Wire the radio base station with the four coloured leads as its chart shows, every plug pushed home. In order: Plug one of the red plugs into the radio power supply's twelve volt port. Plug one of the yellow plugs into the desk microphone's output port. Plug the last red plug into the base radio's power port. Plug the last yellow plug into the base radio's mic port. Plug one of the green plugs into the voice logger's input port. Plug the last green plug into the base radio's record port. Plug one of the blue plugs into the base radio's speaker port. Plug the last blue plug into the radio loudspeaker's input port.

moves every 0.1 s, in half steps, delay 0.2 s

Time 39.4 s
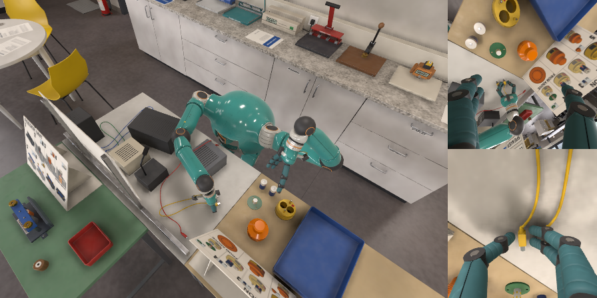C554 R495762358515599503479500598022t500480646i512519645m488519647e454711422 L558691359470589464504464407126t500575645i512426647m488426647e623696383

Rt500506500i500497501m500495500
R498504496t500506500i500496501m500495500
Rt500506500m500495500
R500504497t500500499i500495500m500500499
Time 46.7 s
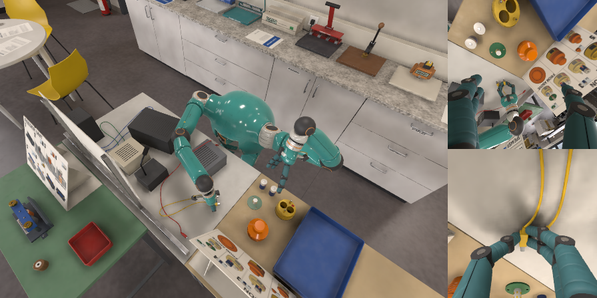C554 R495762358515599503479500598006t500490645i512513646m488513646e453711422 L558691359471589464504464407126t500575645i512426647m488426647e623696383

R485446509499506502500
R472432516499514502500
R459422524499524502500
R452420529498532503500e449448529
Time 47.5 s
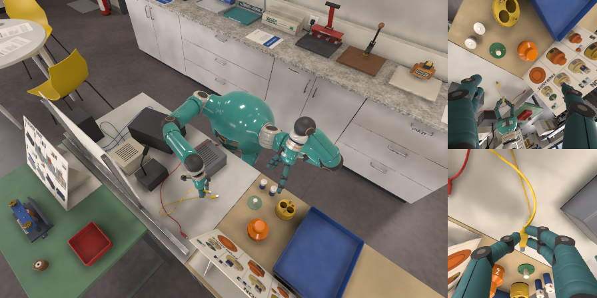C554 R481734366511599496513502599006t500490645i512513646m488513646e439696431 L558691359470589464504464407126t500575645i512426647m488426647e623696383

R442446554499556507500
R446456559498560509500e450458555
R447464565497562510500
R446470569499562512500
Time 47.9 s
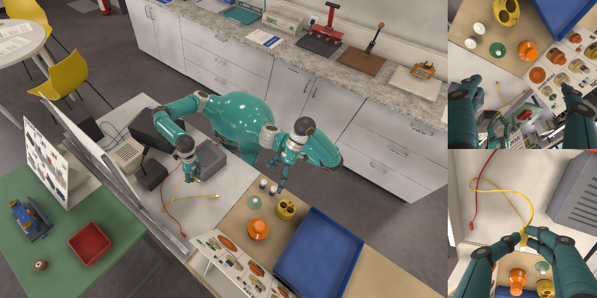C554 R469723377503600492551506586006t500490645i512513646m488513646e428687441 L558691359470589464504464407126t500575645i512426647m488426647e623696383

R445478574500562510500
R445484574501562511500
R446494569503562512500e469480552
R451506563503562512500e475482549
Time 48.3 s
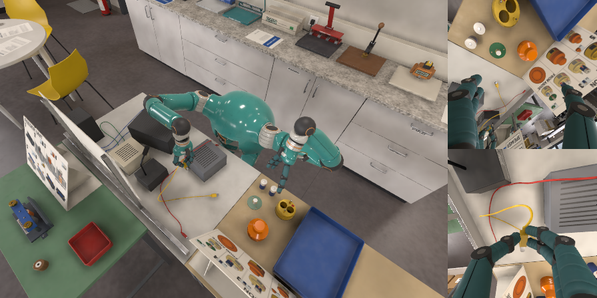C554 R457717393491599491583512554006t500490645i512513646m488513646e418682454 L558691359470589464504464407126t500575645i512426647m488426647e623696383

R453520557503562512500e478490538
R455532551506560515500e481498528
R457546542508558516500e486504517
R459558539508560516500
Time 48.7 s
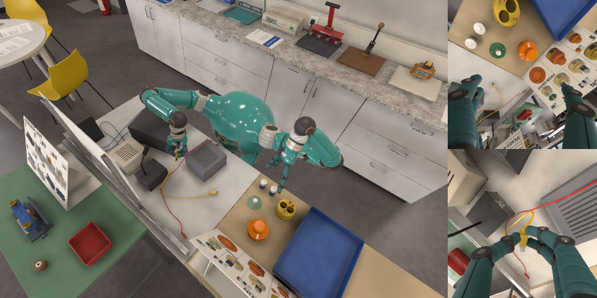C554 R446721406479598500597521513006t500490645i512513646m488513646e413679463 L558691359470589464504464407126t500575645i512426647m488426647e623696383

R459564536508560516500
R460564535510556516500e494500508
R464562530511552511500e498498506
R469552527510546510500
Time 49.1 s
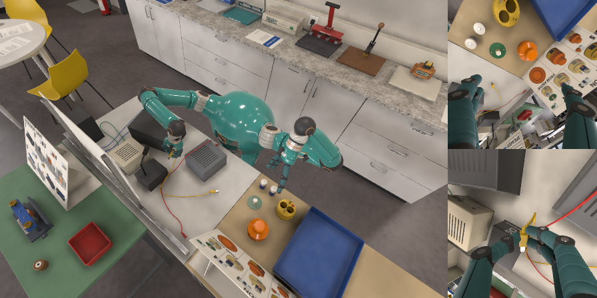C554 R437734414471594518591533473006t500490645i512512646m488513646e411681465 L558691359470589464504464407126t500575645i512426647m488426647e623696383

R473544522509536507500
R479534517506528505500
R488520509503516502500
hold
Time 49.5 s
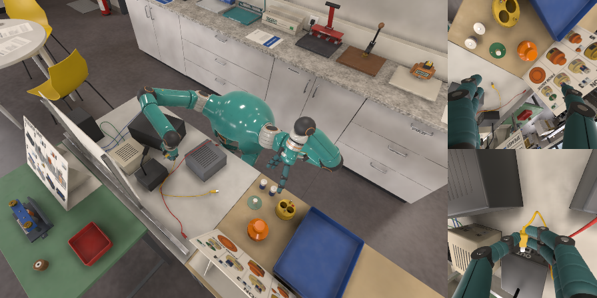C554 R431744419473591532577540451006t500490645i512512646m488513646e409684465 L558691359471589464504464407126t500575645i512426647m488426647e623696383

hold
Rt500508497i500504500m500503499
Rt500520490i500507500m500508500
Ri500508500m500507499
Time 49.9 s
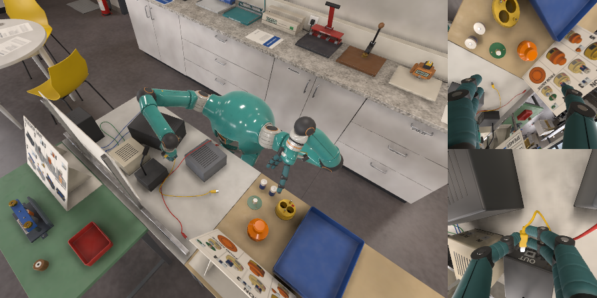C554 R431745420473591533576541450007t500490645i512514646m488514646e409684465 L558691359470589464504464407126t500575645i512426647m488426647e623696383

Ri500504498m500506498
Rt500512492i500495497m500497497
Rt500510493i500489497m500491497
Rt500510493i500488497
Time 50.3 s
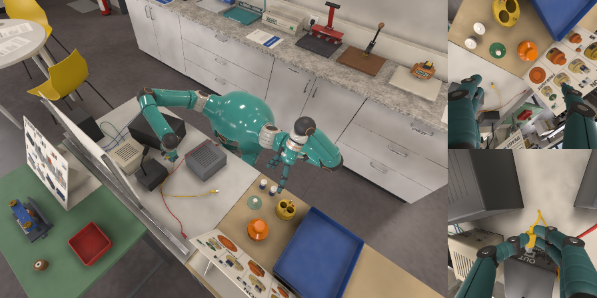C554 R431745420473591533576541450006t500504638i512526646m488528646e409684465 L558691359471589464504464407126t500575645i512426647m488426647e623696383

hold
hold
R501496498511496511500e527478478 L480504500501498498500t500492500i500509500m500509500
R502492497523494523500e549468454 L460506502502498497500t500488500i500512500m500512500e477486484
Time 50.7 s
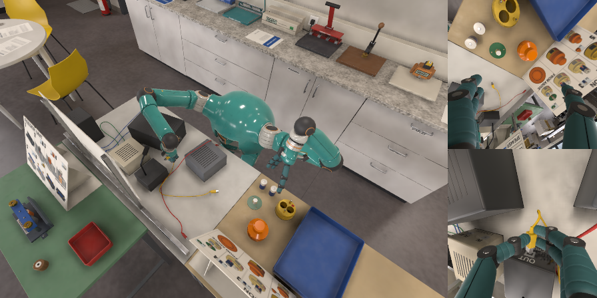C554 R431745420473591533576541450005t500504638i512525646m488527646e409684465 L558691359471589464504464407126t500575645i512426647m488426647e623696383

R504490495528492532500e563466445 L446510501502496497500t500489500i500511500m500511500
R502496497532490537500e574472438 L424512504504494495500t500491500i500511500m500511500
R502500497535486540500e585478434 L398518504506494492500t500493500i500511500m500511500
R502504497537486544500e590488433 L384520503506492492500t500494500i500511500m500511500
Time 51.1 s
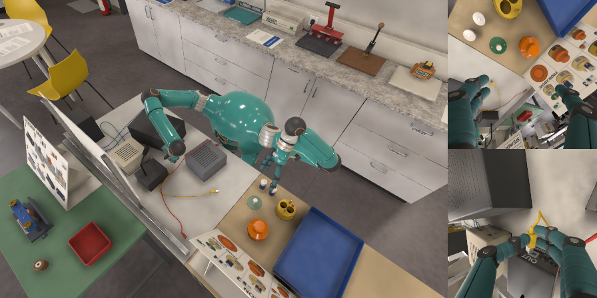C554 R431743420453575547567565465005t500504638i512525646m488527646e422678454 L547693359474590465505466406105t500562646i512440647m488440647e615692377

R501510498534488541500e589496438 L378522503508492493500t500494500i500511500m500511500
R503524500523490528500e560512453 L377522505508492493500t500494500i500511500m500511500
R501538498513494515500e531524466 L377520505508490493500t500493500i500511500m500511500
R499542502 L375520507508490493500t500492500i500511500m500511500
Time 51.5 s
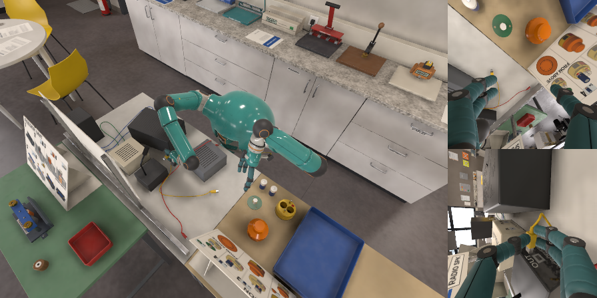C554 R431744419431546556548587488005t500504638i512525646m488527646e438677441 L521697360482593469509471405083t500554646i512454647m488454647e592684368

R499536502 L377520505507492495500t500491500i500512500m500512500e388472497
R500520500 L377522505507492495500t500491500i500512500m500512500e391470509
L378520503507490495500t500491500i500512500m500512500e385482514
L378522503508490493500t500490500i500513500m500513500e378494519
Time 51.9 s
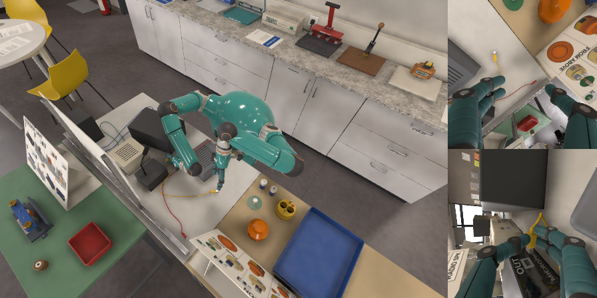C554 R431751419429543556546588491005t500504638i512525646m488527646e440682437 L494702361489596474514476404059t500544646i512468647m488468647e567679366

L378522506509492495500t500489500i500507500m500507500
L401520509507494498500t500488499i500506499m500506499
L451512507503496500500t500487499i500504499m500504499
L489502501t500493500i500501500m500501500
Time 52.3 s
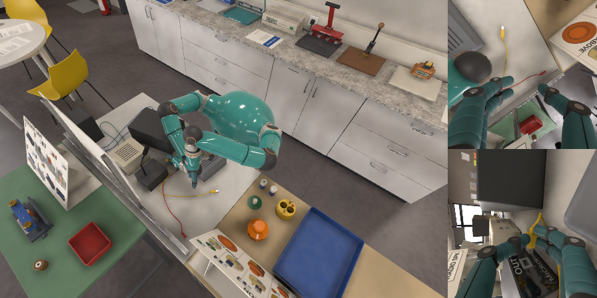C554 R431752419429543556546588491005t500504638i512525646m488527646e440682437 L470706363495598480520481404035t500531646i512479647m488479647e541678372

L503498500t500494499i500506499m500506499
Lt500497500i500501500m500501500
Lt500494498i500504499m500504499
L494498501500504503500t500497500i500499500m500499500
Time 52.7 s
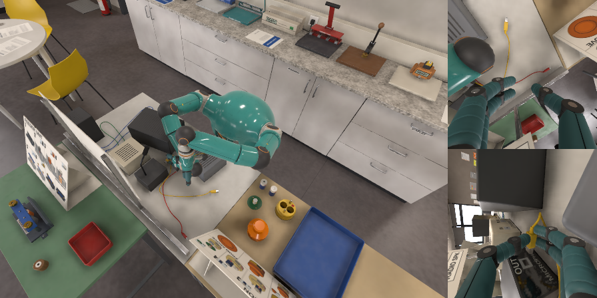C554 R431752419429543556546588491005t500504638i512525646m488527646e440682437 L469707363495598480520481404022t500522645i512483646m488483646e540678372

L474496500501516511500t500496499i500503499m500503499
L450494502504528518500t500492498i500507498m500507498
L431496504507540526500t500499500i500501500m500501500
L422498505511548531500t500503501i500496501m500496501
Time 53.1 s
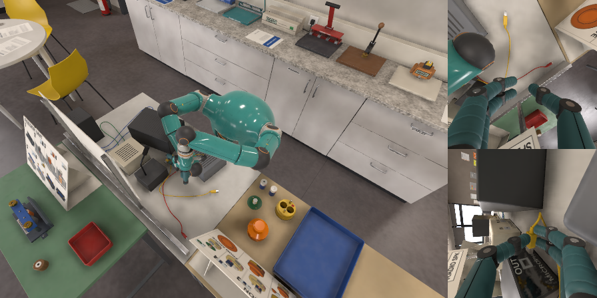C554 R431752419429543556546588491005t500504638i512525646m488527646e440682437 L463706363486597482511483402014t500516644i512486645m488486645e539679372

L423504508514550531500
L425514515515550530500
L425526525516544525500t500501501
L427538532516540522500
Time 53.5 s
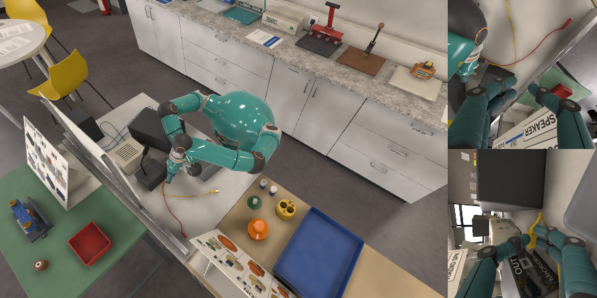C554 R431752419429543556546588491005t500504638i512525646m488527646e440682437 L446707366462592501478492403019t500519645i512482646m488482646e534686370

L432548538515536520500
L438556540515532517500
L442560541515530514500
L447562542513528513500
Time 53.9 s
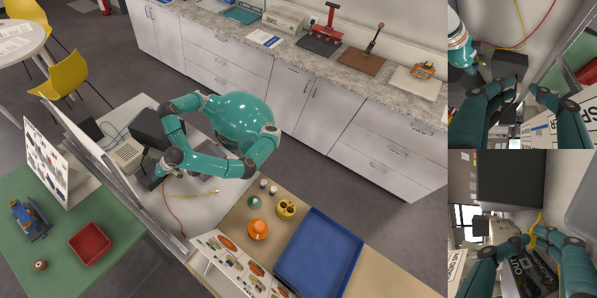C554 R431752419429543556546588491005t500504638i512525646m488527646e440682437 L431716374453585523453497412020t500519646i512482646m488482646e525697370

L451562540510522510500
L456560537507514508500
L465556531505508504500
L473550525
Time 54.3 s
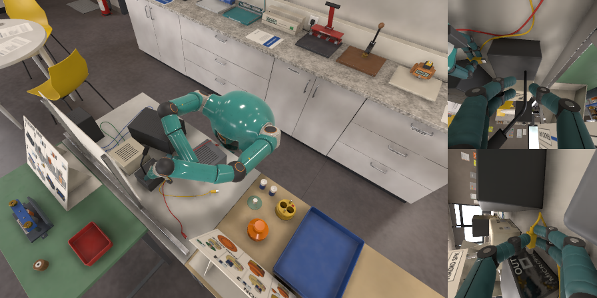C554 R431752419429543556546588491005t500504638i512525646m488527646e440682437 L420729383452579537439500421020t500519646i512482646m488482646e517707373

L481542518
L486532515
L494518508
hold
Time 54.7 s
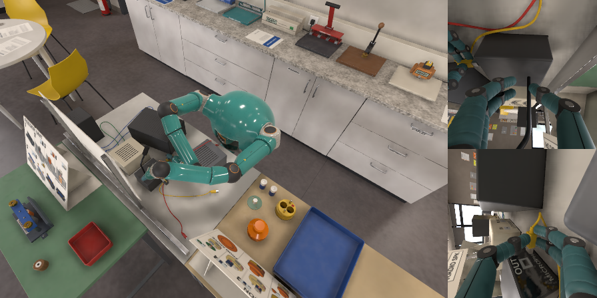C554 R431752419429543556546588491005t500504638i512525646m488527646e440682437 L415738387452579538438500422020t500519646i512482646m488482646e514712375

hold
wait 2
R493500492496500502500 L500510500
R487500485489502504500 L500518500
R484502482488502503500 L501522498
